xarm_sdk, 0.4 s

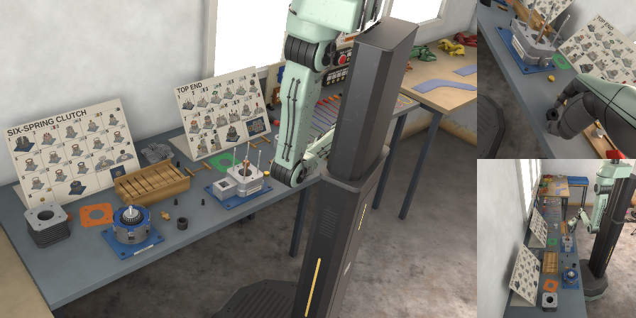R 165 -292 22, 3 1 -100, 99 17 3, 21, tips 20 29 149, 20 84 150, 8 53 89, -13 48 80. Base. Camera -424 1201 1178, 41 -71 -58, -84 -54 8
arm.set_servo_cartesian([164.8, -292.4, 21.9, 178.3, -0.2, 99.7])
arm.set_gripper_position(151)
arm.move_thumb(19.7, 28.7, 148.7)
arm.move_index(20.3, 84.0, 150.4)
arm.move_middle(7.8, 52.7, 89.0)
arm.move_ring(-13.4, 48.3, 80.0)
base.move(0.0, 0.0, 0.0)

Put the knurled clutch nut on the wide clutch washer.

arm.set_servo_cartesian([164.9, -292.4, 17.4, 178.4, 0.0, 99.7])
arm.set_gripper_position(114)
arm.move_thumb(19.8, 32.8, 148.6)
arm.move_index(20.2, 78.5, 150.4)
arm.move_middle(7.7, 53.0, 89.6)
arm.move_ring(-13.4, 48.3, 80.4)
base.move(0.1, 0.0, 0.0)
